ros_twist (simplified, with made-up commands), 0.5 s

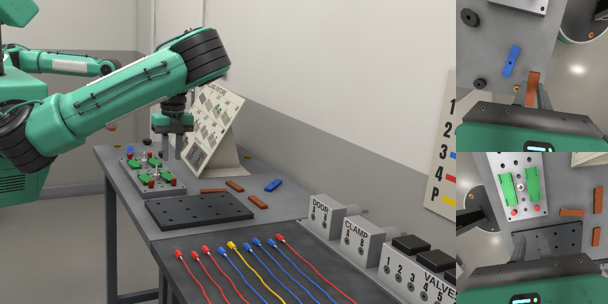R 492 -121 133, 0 0 -100, 98 -20 0, 26. L 516 379 104, 0 0 -100, -98 18 0, 21. Base. Camera -164 -1265 549, 57 77 -29, 81 -58 6

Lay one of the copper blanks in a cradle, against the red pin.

right_twist: {linear: {x: 0.000, y: -0.001, z: 0.000}, angular: {x: 0.00, y: 0.00, z: 0.00}}
right_gripper: {position: 0.026}
left_twist: {linear: {x: -0.018, y: -0.237, z: 0.006}, angular: {x: 0.00, y: 0.00, z: -0.02}}
left_gripper: {position: 0.010}
cmd_vel: {linear: {x: 0.000, y: 0.000}, angular: {z: 0.000}}
